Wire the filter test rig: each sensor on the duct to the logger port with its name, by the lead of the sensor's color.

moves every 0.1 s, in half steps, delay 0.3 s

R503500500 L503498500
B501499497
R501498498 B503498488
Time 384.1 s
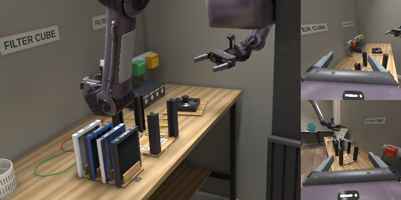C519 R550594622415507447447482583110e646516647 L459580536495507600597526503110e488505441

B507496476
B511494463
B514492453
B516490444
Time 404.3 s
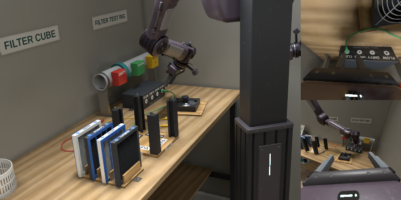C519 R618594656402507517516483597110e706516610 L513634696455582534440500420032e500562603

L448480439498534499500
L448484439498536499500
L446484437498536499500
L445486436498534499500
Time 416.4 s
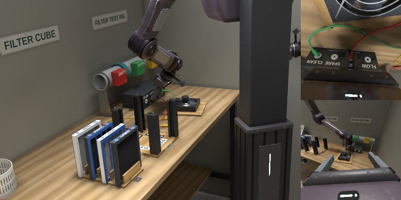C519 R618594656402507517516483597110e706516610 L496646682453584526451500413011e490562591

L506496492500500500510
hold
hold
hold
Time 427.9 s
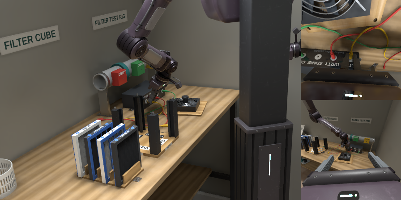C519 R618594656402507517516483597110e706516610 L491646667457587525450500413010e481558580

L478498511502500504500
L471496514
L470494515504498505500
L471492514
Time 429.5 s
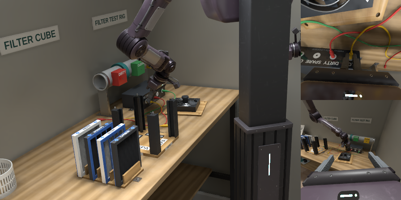C519 R618594656402507517516483597110e706516610 L489646668456587525450500413010e481558580

hold
hold
hold
L500498497
L500498497501500498512
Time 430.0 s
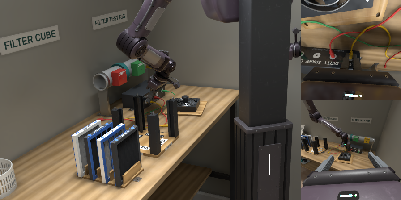C519 R618594656402507517516483597110e706516610 L489646668456586525451500413011e481558580

L503492495
L507482493
L508468489
L505456482
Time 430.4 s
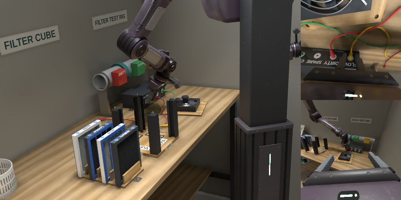C519 R618594655402507517516483597110e706516610 L490645668457587525450500413033e481558580

L488454472
L464456465
L441464458e477476449
L423474453e474470443
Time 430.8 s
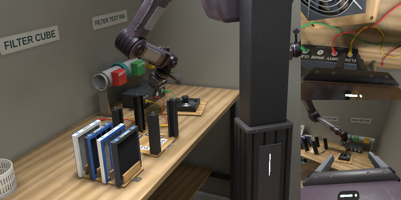C519 R618594656402507517516483597110e706516610 L492639666457587525450501413032e479557576

L414484449500502500500e476466441
L410492447e475462445
L410500447500502500500e472456456
L410506447500502500500e469450464
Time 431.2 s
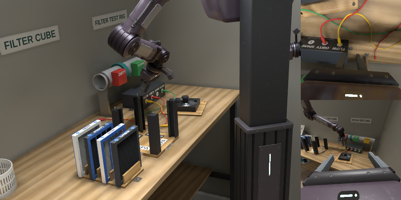C519 R618594655402507517516483597110e706516610 L483632658457587525450501413032e474552564

L412512448499504502500
L415520450
L422530457500502500500
L434538465
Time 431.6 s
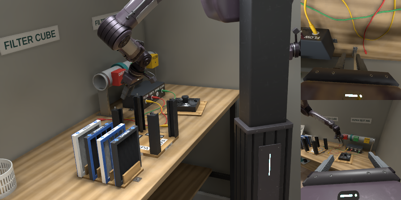C519 R618594655402507517516483597110e706516610 L461631645458587526449501414032e468542553

L451540480500502500500
L467536494
L482526502
L492518501
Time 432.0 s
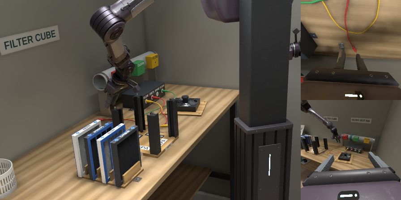C519 R618594655402507517516483597110e706516610 L444637636458587526447500415032e464535550

L497510500
L498502499
hold
hold
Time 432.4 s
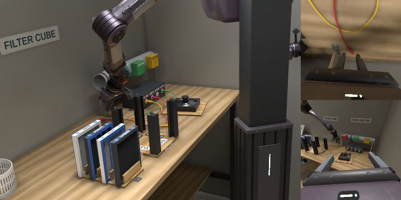C519 R618594656402507517516483597110e706516610 L439644636458587527446500416032e466538552

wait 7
L495510504502498501500
L487522508
L483530510500498500500
L481530513500496500500
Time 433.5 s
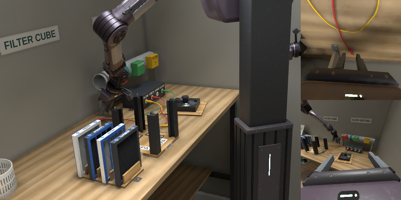C519 R618594655402507517516483597110e706516610 L438644636458587527446500416032e466539552

L484526508
L489520505
L494510501
L498504499
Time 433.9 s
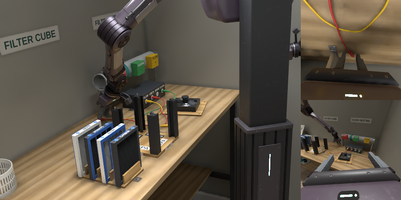C519 R618594656402507517516483597110e706516610 L435651639457587526448500414032e469544557

hold
hold
L501498498500500500468
hold
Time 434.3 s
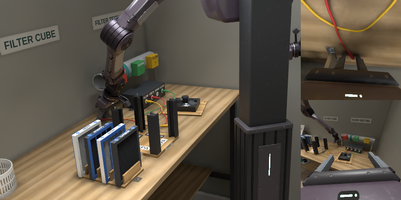C519 R618594656402507517516483597110e706516610 L433654640457587526449500414032e470547559

hold
hold
hold
hold
hold
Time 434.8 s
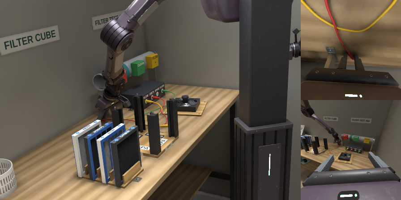C519 R618594656402507517516483597110e706516610 L433654640457587526449500414022e470546559

hold
L505492496
L510480493
L515466489e483474483
L519456487
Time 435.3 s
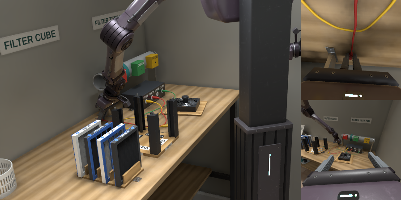C519 R618594656402507517516483597110e706516610 L433653640457586526449500414011e470546559

L523448482
L527442480
L529430476500498500500
L534422473
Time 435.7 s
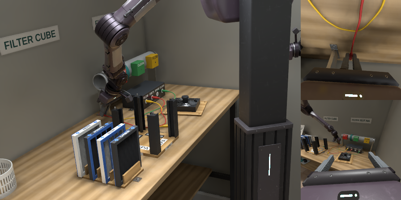C519 R618594655402507517516483597110e706516610 L437646637457587526449500414011e467541555

L543420474500498500500e477436477
L553420476
L562426485500496500500
L569436495
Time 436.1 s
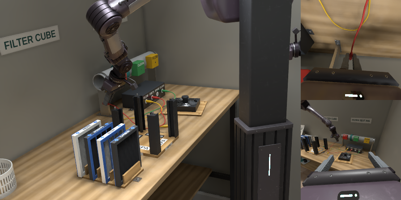C519 R618594655402507517516483597110e706516610 L444630632457587526449500414011e462530548

L576448510
L581460523499496502500
L578476543
L569488558
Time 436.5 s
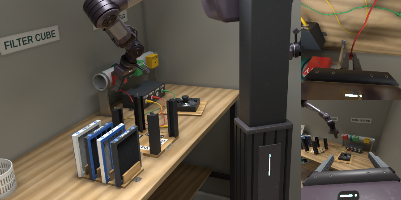C519 R618594655402507517516483597110e706516610 L458615630457587525451500413011e461523543

L550496567
L529502567
L505506555501500498500
L487508540
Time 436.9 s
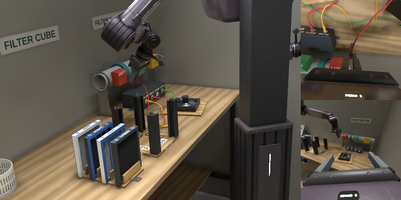C519 R618594656402507517516483597110e706516610 L474610641455586524452499412011e472543546

L478506524e488500528
L476504513e485494518
L481502506
L488500504
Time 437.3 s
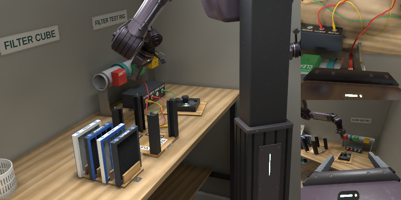C519 R618594656402507517516483597110e706516610 L475612652456587524452500412011e478553556

L494500501
hold
L498500499
hold
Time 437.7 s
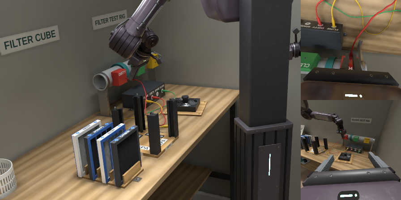C519 R618594655402507517516483597110e706516610 L471612654456587524452500412011e476552559

hold
L500498497
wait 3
L496500499
L493498500
L492498501
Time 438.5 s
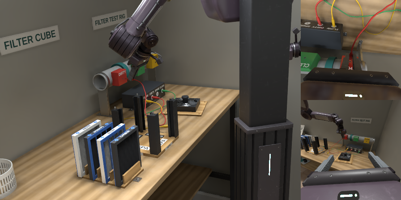C519 R618594656402507517516483597110e706516610 L471612654456587524452500412011e476552559

L490498503
L489498505
L490498503
L493500500
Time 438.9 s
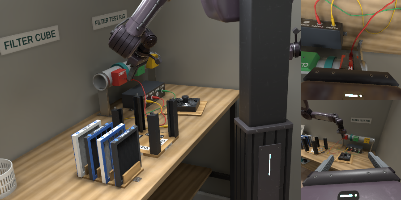C519 R618594656402507517516483597110e706516610 L470612655456587524452500412011e476552559

L493500500
L487498505
L479496509500500503500
L474496513502500504500
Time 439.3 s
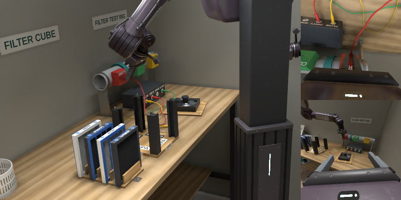C519 R618594656402507517516483597110e706516610 L468612656456587524452500412011e475552560

L471496514504498505500
L468494514
L471492514
L472496512
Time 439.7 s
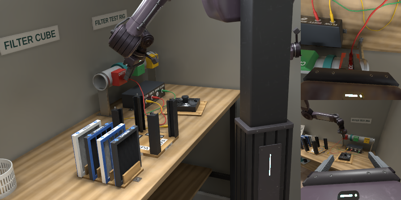C519 R619594655402507517516482597110e706516610 L466612657456587524451499413011e475552561

L472498512
L477498508
L484496506
L493498500503498502500
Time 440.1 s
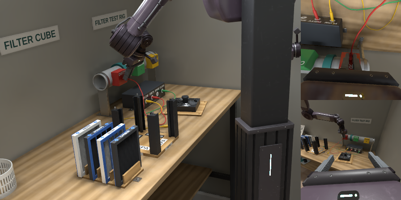C519 R619594655402507517516482597110e706516610 L465612657456587524451500413011e475552562

L501498496502498501500
L503498495
L503498495500500500500
hold
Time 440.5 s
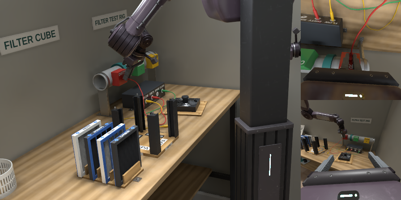C519 R618594656402507517516483597110e706516610 L465612657456587524452500412011e475552561

hold
L502498494500500500510
hold
hold
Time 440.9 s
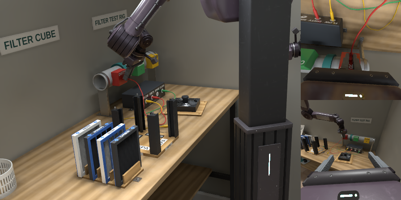C519 R618594656402507517516483597110e706516610 L465612657456586524452500412011e475552561

hold
hold
hold
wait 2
L501498498500500500511
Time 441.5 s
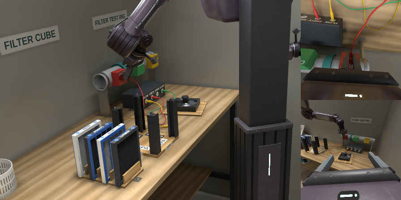C519 R618594656402507517516483597110e706516610 L465612657456586525452500412011e474551560

L504492498
L509482494500498500500
L511468488500496500500
L507456483500492500500
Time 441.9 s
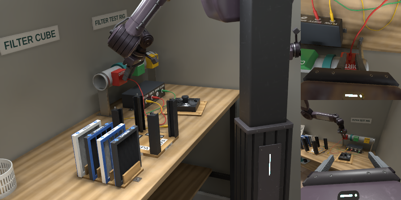C519 R618594655402507517516483597110e706516610 L466612657456586524452500412032e475552560

L488452472500478500500
L467454460498464499500e621566527
L449470440500452497500e606548526
L439488423500442497500
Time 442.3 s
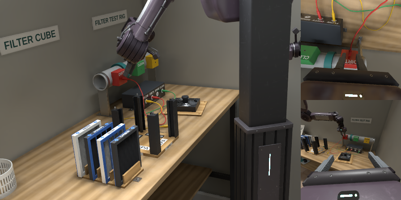C519 R618594656402507517516483597110e706516610 L468606655455587523455500411032e484559559

L439510410498436499500
L447528401500434497500
L457540398500434497500
L466546400500436497500
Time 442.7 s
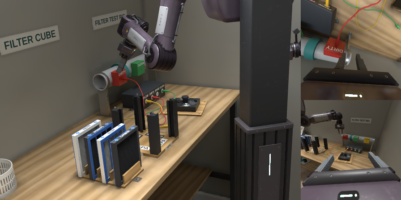C519 R618594656402507517516483597110e706516610 L458599643452587507487501401032e506569563

L474552401501436498500
L482558401501436498500e511494471
L490562403501436498500e515496476
L498562406502436497500
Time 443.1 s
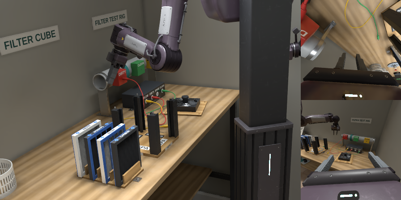C519 R618594655402507517516482597110e706516610 L449607621457589483536500407032e509569556

L507564407504438498500
L516564411503438500500
L523562423503444500500
L526560440503454500500
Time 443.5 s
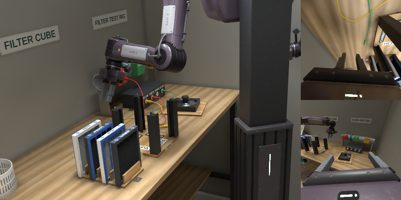C519 R618594656402507517516483597110e706516610 L446619603469589468572500430032e513568550

L522554459500468500500
L515544476500482500500
L505532489
L501522496
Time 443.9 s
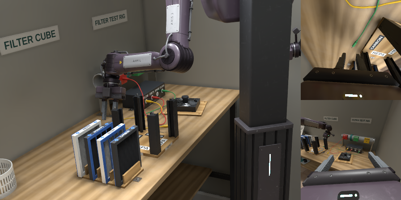C519 R618594655402507517516483597110e706516610 L451635583488591459596500472032e518567546

L501512498
hold
L500500500
hold
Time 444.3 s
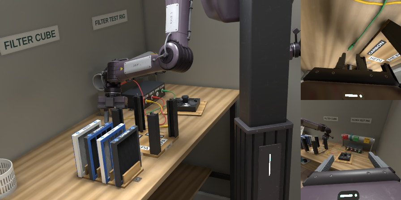C519 R618594656402507517516483597110e706516610 L453642580491590458598500480032e517566544

hold
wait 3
L498512496
L499526494
L497536493500502500500
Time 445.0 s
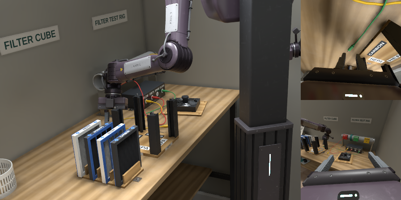C519 R618594656402507517516483597110e706516610 L453643580491591458598500480032e516566544

L496538495
L498532496502502501500e494498498
L501522498
L502512497
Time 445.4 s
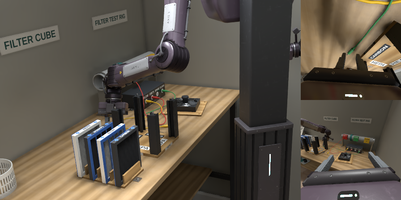C519 R618594656402507517516483597110e706516610 L453649580491590458598500479032e514565543

L500506500
hold
hold
L500500497501500498468
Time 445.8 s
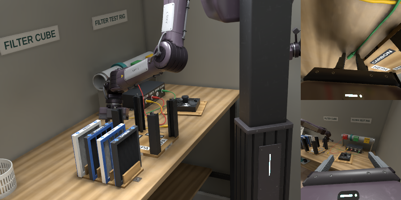C519 R618594656402507517516483597110e706516610 L453653579490591459598501478032e513565543

hold
L501498498500500500500
hold
L498500499
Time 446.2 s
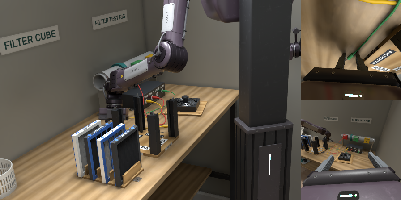C519 R618594656402507517516483597110e706516610 L453654580491591459598500478032e513565543

hold
hold
hold
hold
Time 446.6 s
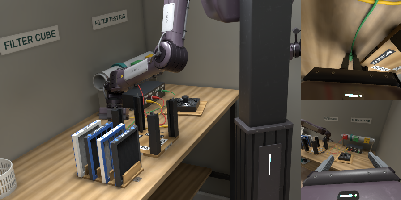C519 R618594656402507517516483597110e706516610 L453653580491591459598500478011e513565543

hold
L498490499
L498476499500502500500
L497458505500508500500
L492440514500516500500
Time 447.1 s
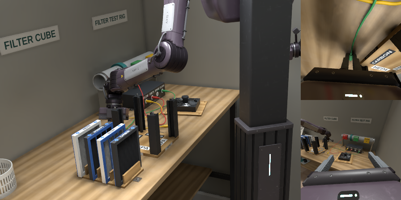C519 R618594656402507517516483597110e706516610 L453653580491591459598500478011e512565543

L488424531500530500500
L489414546500542500500
L492410563500550500500
L499414575498554499500
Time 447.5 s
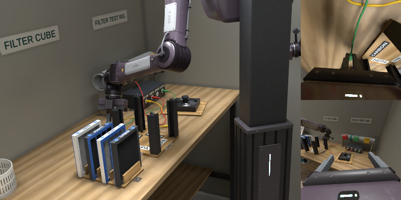C519 R618594655402507517516483597110e706516610 L451643582487591460595500469011e515565542

L509422585498556499500
L521430591500556500500
L532440596500556500500
L539448601500556500500
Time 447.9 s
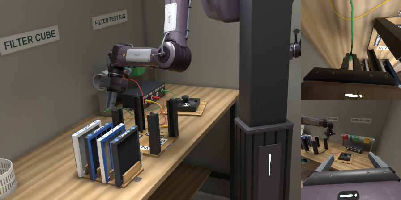C519 R618594655402507517516483597110e706516610 L450626595474591467580500439011e515565542

L545458603500556500500e487512542
L552466603501556498500e488512545
L557474604501556498500e484510547
L559480603500556500500e480508549
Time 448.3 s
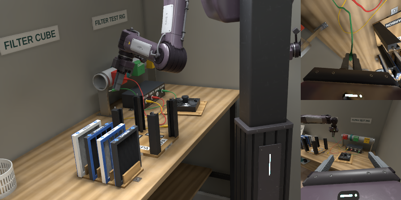C519 R618594656402507517516483597110e706516610 L458611619461590482542500409011e512567548

L562488603500558500500e477506553
L565492602501558498500e480504557
L566498601501554498500e476500561
L568502602501550498500e474498568
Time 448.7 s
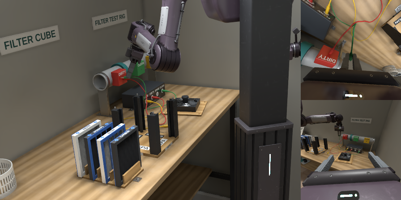C519 R618594656402507517516483597110e706516610 L471606643457590499500499400011e508569558

L567508599501542498500e471494575
L567514596501532498500e472488581
L555518588501518498500e472482581
L541522578501508498500e477480577
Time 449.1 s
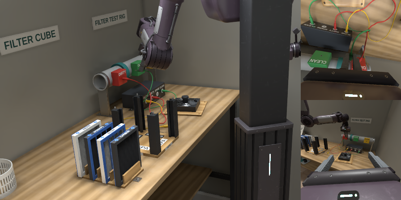C519 R618594656402507517516483597110e706516610 L486606666461591516461499408011e503569572

L517520559e481480562
L497516542e483482544
L484510526e486486527
L480504515503500500500e487490515
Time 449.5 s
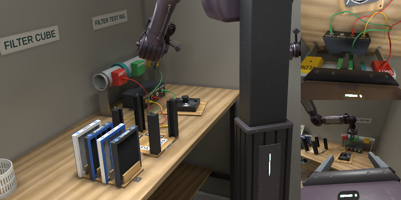C519 R618594656402507517516483597110e706516610 L496610685463591520450499414011e497565589

L483502507e490494510
L488500504e494494508
L492500501e497496508
Le498496506
